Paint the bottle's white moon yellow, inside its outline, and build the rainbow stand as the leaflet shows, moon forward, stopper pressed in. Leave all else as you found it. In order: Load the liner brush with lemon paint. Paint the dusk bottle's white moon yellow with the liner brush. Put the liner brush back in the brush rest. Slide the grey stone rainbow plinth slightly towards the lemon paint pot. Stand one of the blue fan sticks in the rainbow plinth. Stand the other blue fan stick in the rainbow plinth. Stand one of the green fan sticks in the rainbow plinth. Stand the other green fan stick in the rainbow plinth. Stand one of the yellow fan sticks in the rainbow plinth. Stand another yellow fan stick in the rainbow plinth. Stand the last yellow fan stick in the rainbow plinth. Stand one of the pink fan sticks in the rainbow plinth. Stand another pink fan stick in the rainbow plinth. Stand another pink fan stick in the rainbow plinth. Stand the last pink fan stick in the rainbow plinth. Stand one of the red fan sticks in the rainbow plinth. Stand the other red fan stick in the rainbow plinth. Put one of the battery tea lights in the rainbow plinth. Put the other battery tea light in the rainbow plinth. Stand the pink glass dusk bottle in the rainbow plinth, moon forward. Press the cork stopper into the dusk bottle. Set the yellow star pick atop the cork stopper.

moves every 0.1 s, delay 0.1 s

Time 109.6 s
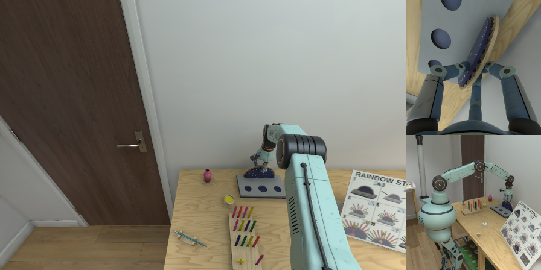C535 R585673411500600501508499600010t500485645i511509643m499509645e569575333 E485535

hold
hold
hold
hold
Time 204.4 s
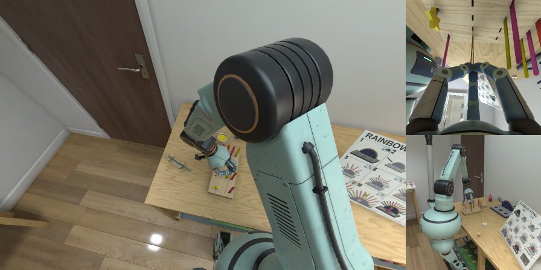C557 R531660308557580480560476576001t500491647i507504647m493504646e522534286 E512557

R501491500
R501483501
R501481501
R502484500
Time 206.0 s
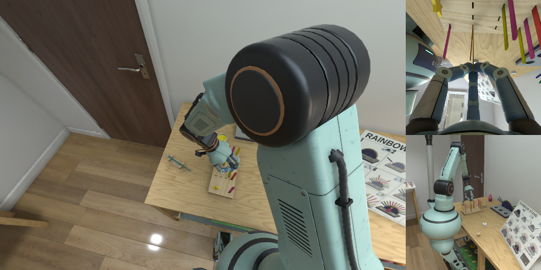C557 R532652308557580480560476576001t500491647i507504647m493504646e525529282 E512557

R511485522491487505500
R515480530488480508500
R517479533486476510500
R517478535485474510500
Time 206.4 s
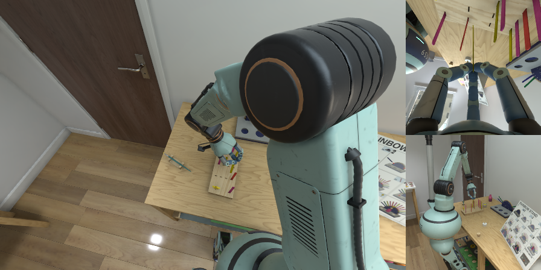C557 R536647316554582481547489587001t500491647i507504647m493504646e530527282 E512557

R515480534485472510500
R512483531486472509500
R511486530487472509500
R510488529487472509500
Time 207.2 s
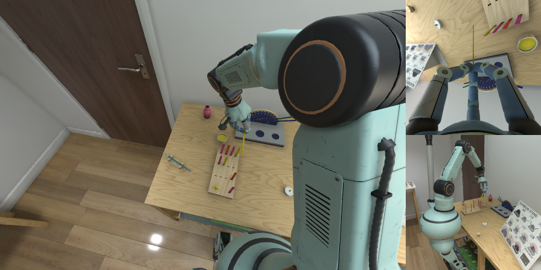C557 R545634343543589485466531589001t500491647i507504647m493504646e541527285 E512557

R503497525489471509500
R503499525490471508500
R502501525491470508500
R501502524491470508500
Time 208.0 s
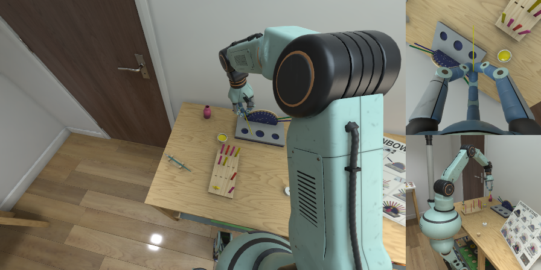C557 R546634365531595490407532516001t500491647i507504647m493504646e544536295 E512557

R498509528493469507500
R498511530494469507500
R498512531495469506500
R498514534496469506500
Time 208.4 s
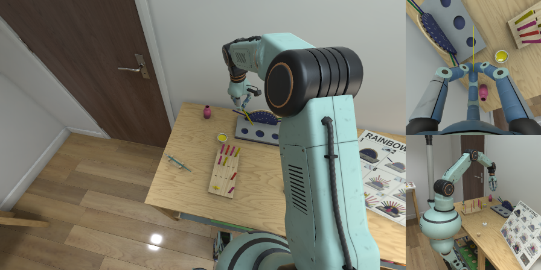C557 R545638377524597493407521470001t500491647i507504647m493504646e545545302 E512557

R498515534496470506500
R498514529497475505500
R498511522498481504500
R499505512500490502500
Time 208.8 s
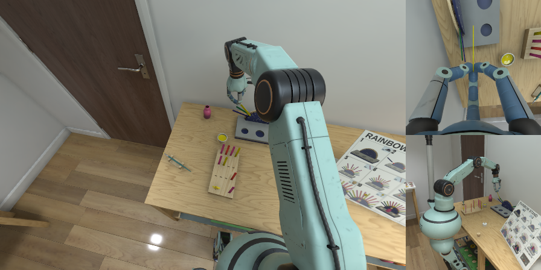C557 R544644391518598495427510432001t500491647i507504647m493504646e545560311 E512557

hold
hold
hold
hold
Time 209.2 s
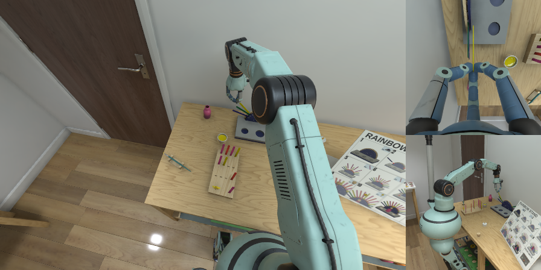C557 R544645394516599496433508426001t500491647i507504647m493504646e545564312 E512557

hold
hold
R500501500
R503504503499499498500
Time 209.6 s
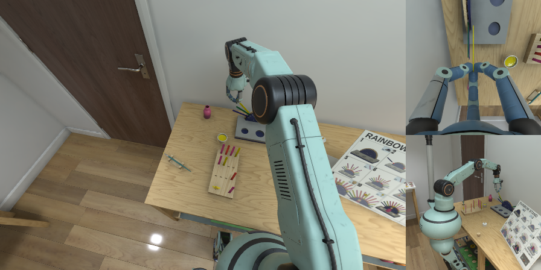C557 R544645394517599497433509426001t500491647i507504647m493504646e545564312 E512557

R507507506499499496500
R508508506499500497500
R507506504
R505504503
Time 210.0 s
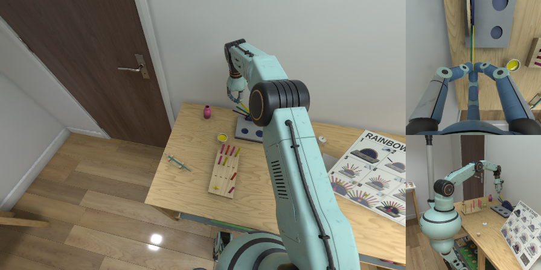C557 R546648396520598496434510426001t500491647i507504647m493504646e545569314 E512557

R504502503
R502502503
R502502502
R502502501
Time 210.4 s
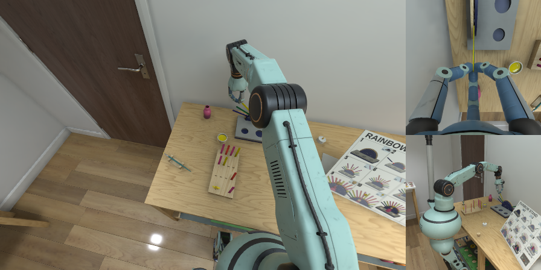C557 R548649397520598495434510426001t500491647i507504647m493504646e546572315 E512557

R502501500
R503502499
R504503499
R504505498
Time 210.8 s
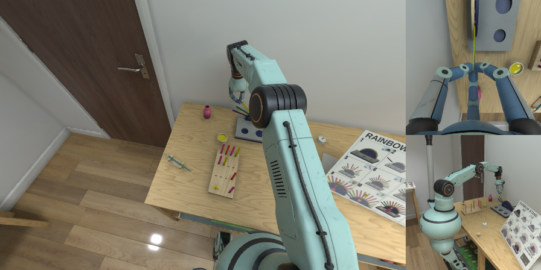C557 R549650397520598495434510426001t500491647i507504647m493504646e546572315 E512557

R505506497
R507507497
R507507497
R504504498
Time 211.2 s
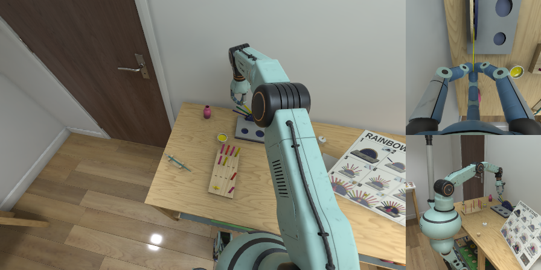C557 R551652396520598495434510426001t500491647i507504647m493504646e548571315 E512557

hold
R500500500
hold
hold
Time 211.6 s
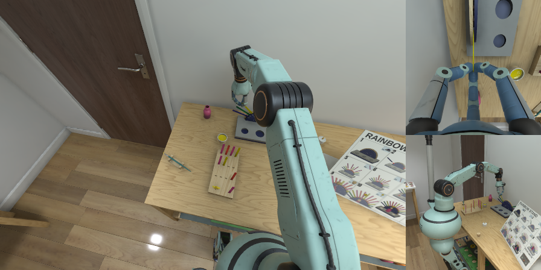C557 R552653396520598495434510426001t500491647i507504647m493504646e548570315 E512557

hold
hold
Ri498497499m502500499
Rt500501500i499499500m501500500
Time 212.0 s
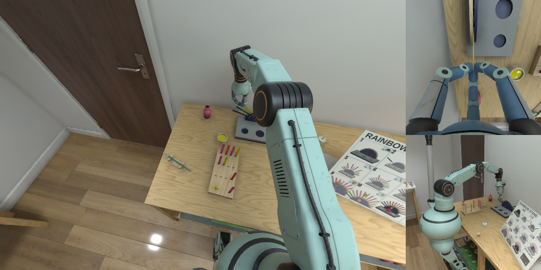C557 R552653396520598495434510426001t500491647i507504647m493504646e548570315 E512557

Rt500499500i501500500m499500500
Rt500497500i502501500m497501500
Rt500495500i504502500m496502500
Rt500493500i506504500m494504500
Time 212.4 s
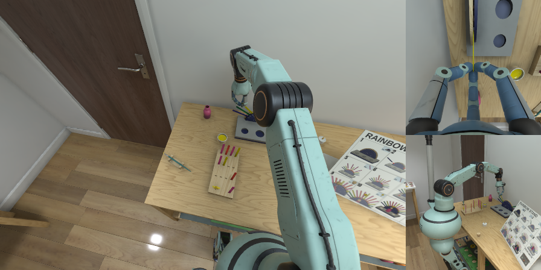C557 R552653396520598495434510426003t500490647i508505647m492504647e548570315 E512557

Rt500496500i505503500
Rt500498500
R500499500
R496492500500501500500
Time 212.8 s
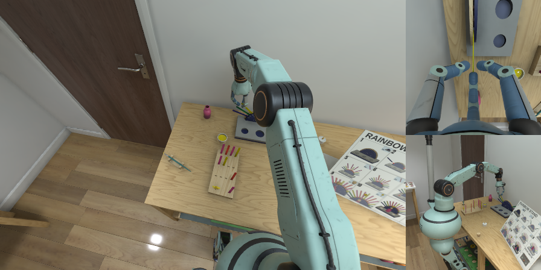C557 R552653396520598495434510426016t500484647i514508647m487508646e548570315 E512557

R492483500501503500500
R492480496502510500500
R495482491503519499500
R497485486504526499500
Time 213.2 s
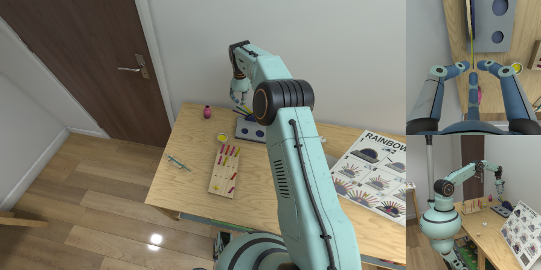C557 R550648395520598496429511431016t500484647i514508647m486508646e547567314 E512557

R498488483505529498500
R499489482506531498500
R500491482506531498500
R500493482505531498500
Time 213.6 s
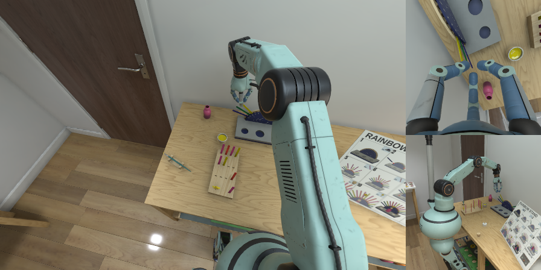C557 R549642388520598495407518467016t500484647i514508647m486508646e547556309 E512557

R499495482505531498500
R499497482505531498500
R499498481505531498500
R499500481506532498500
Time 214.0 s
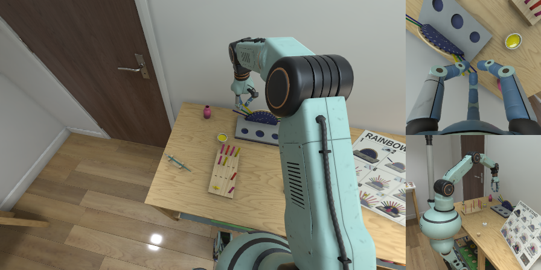C557 R549640382521598494403521507016t500484647i514508647m486508646e547547304 E512557

R500501482506532498500
R500503482506531497500
R499504481505531497500
R499505481505531497500
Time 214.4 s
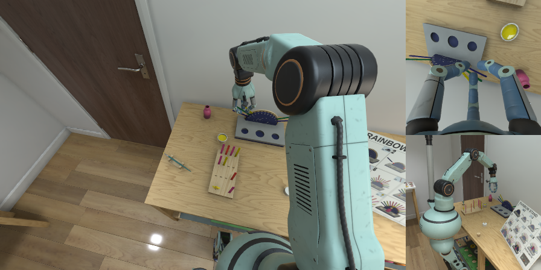C557 R549640374521598492418522553016t500484647i514508647m486508646e547541300 E512557

R500506482506531497500
R500506482506531497500
R500507481506531497500
R500507482506530497500
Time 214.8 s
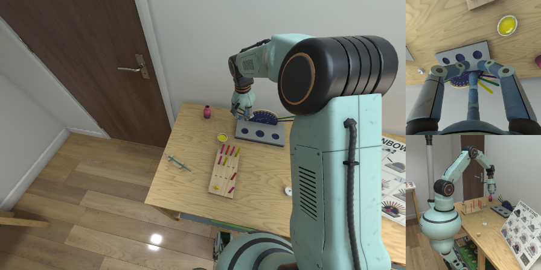C557 R548643364522597491457518589016t500484647i514508647m486508646e547537296 E512557

R500507482506530497500
R499507481506531497500
R499507482506531497500
R500508482506531497500
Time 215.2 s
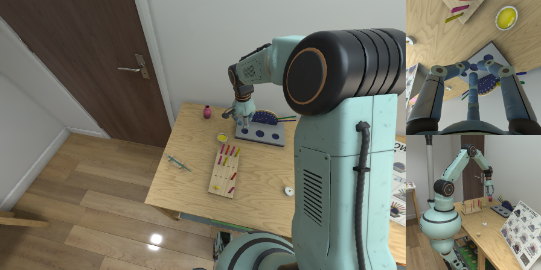C557 R548646356522597490501510599016t500484647i514508647m486508646e547533293 E512557

R500507482506531497500
R500506481506531497500
R500506481506531496500
R499506482506531496500
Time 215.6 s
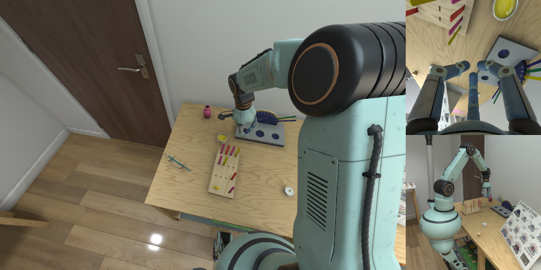C557 R548649348522597488547500588016t500484647i514508647m486508646e547531291 E512557

R499505482506531496500
R500503484505526497500
R500502488503519498500
R500501493502511499500
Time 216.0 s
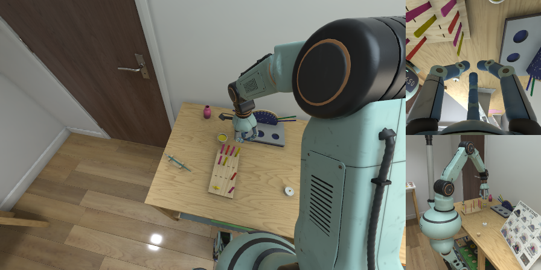C557 R548651341522597487579490560016t500484647i514508647m486508646e547529288 E512557

R500500498501504499500
hold
hold
hold
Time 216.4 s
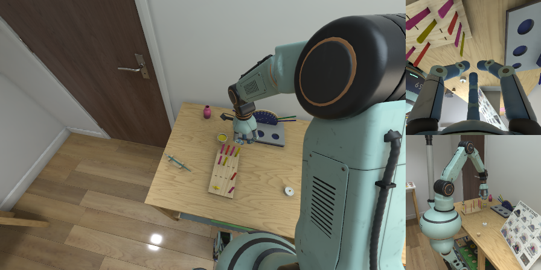C557 R548651339522597487585487552016t500484647i514508647m486508646e547528288 E512557

hold
hold
hold
hold
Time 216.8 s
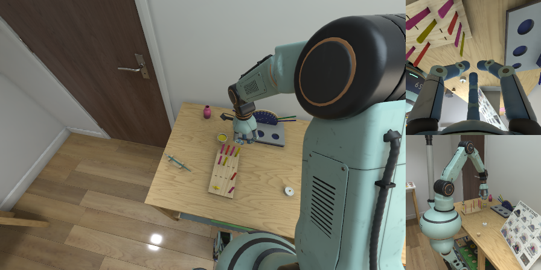C557 R548651339522597487585488552016t500484647i514508647m486508646e547528288 E512557

hold
R496505495500493500500
R492509489500486500500
R491512487500483500500
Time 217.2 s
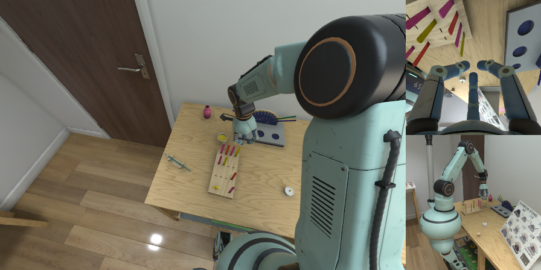C557 R548652338523597488582488555016t500484647i514508647m486508646e546528287 E512557

R491513488500484500500
R494516493500490500500
R497516497500496500500
R499510499
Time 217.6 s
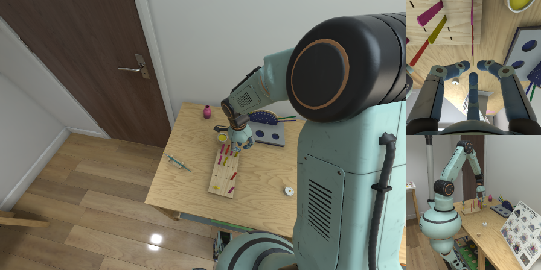C557 R544658334525597493569487571016t500484647i514508647m486508646e544528287 E512557

R500503500
hold
Rt500506500i495497500m504498500
hold
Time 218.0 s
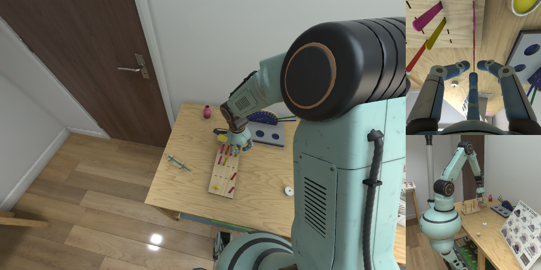C557 R544660334525597493569487572016t500484647i514508647m486508646e543529289 E512557

Rt500506499i495497499m504498500
Rt500506500i494497499m504497500
Rt500505500i495497500m504497500
Rt500501500i500499500m504497500
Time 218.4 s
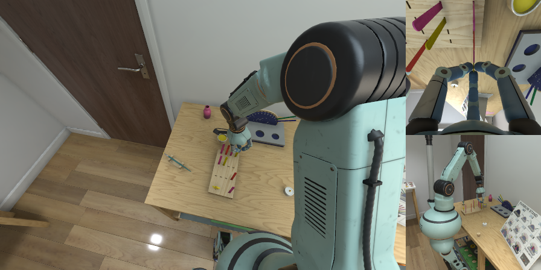C557 R544660334525597493569487572004t500491647i509505647m490506647e543529288 E512557

Rt500499499m505497500
Rt500504498i495496497m503498498
Ri495497498
hold
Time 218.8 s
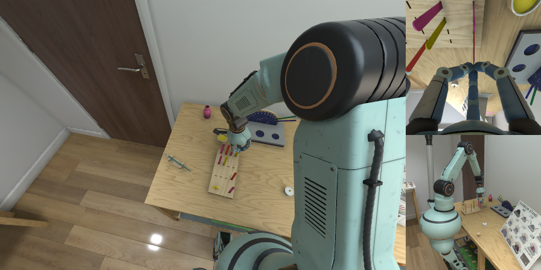C557 R544660334525597493569487572002t500491647i509505647m493504648e543529288 E512557

hold
hold
R501492500
R501483500
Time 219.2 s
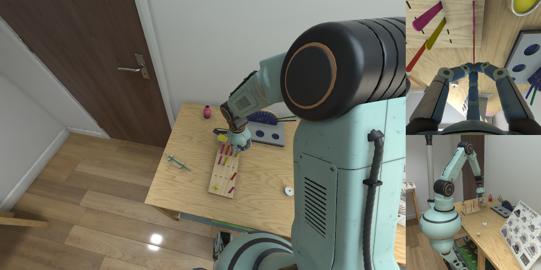C557 R544660334525597493569487572001t500493647i507505647m493504647e543529288 E512557

R501481500
R501484499
R500490500
R500497500
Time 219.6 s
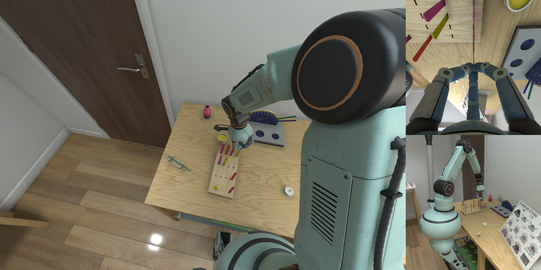C557 R545653334525597493569487572001t500493647i507505647m493504647e544525284 E512557

hold
hold
hold
hold
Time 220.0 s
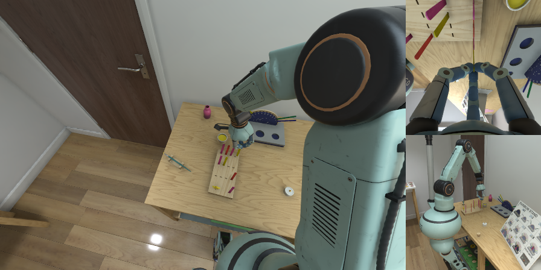C557 R545652334525597493569487572001t500493647i507505647m493504647e544525284 E512557

hold
hold
hold
R507496508
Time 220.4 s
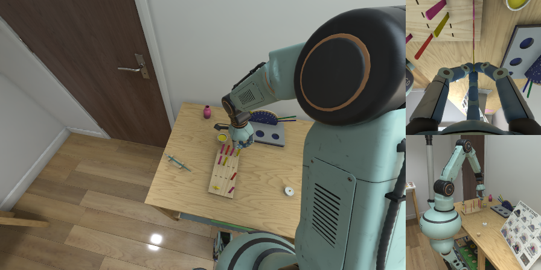C557 R545652334525597493569487572001t500493647i507505647m493504647e544525284 E512557

R514491518500499500500
R522487528
R528484535
R531482539500499500500
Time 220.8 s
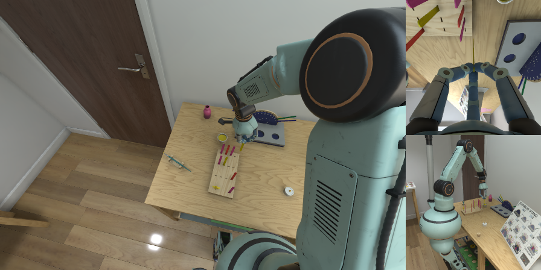C557 R550649341525597493568488572001t500493647i507505647m493504647e547526285 E512557

R532480542
R532480542
R533480542501499499500
R533480543
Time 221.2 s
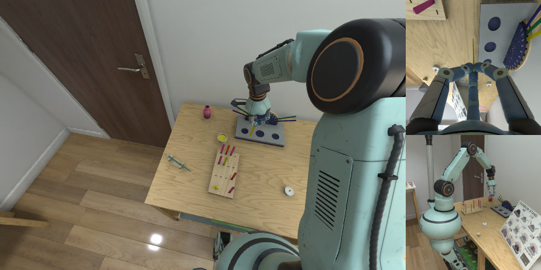C557 R562642356524597493568488573001t500493647i507505647m493504647e553531291 E512557

R532481541500499499500
R531482539500499499500
R528484536
R520487527501499499500
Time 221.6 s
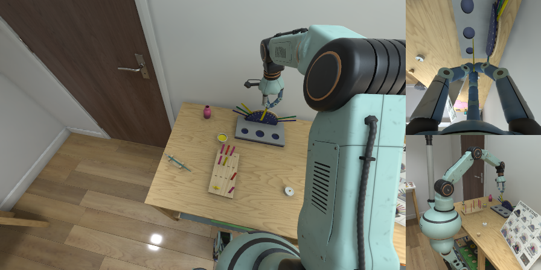C557 R576633375525597493567488574001t500493647i507505647m493504647e559540299 E512557

R513492518
R507496508
hold
R500499500
